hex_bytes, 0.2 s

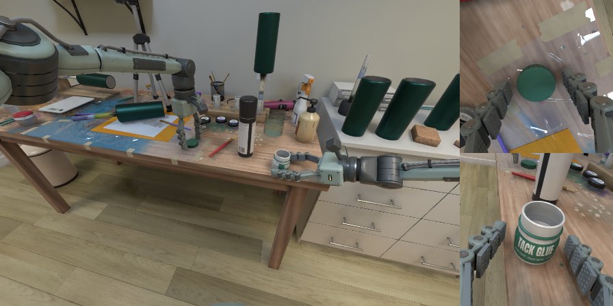R 158 356 422, -79 34 50, 54 0 84, 78. L -139 355 556, -1 100 1, -50 0 -87, 68. Camera 1068, 0 60 80, 100 0 0

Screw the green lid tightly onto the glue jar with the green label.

802801808800800800AC2800800800800800800AE3
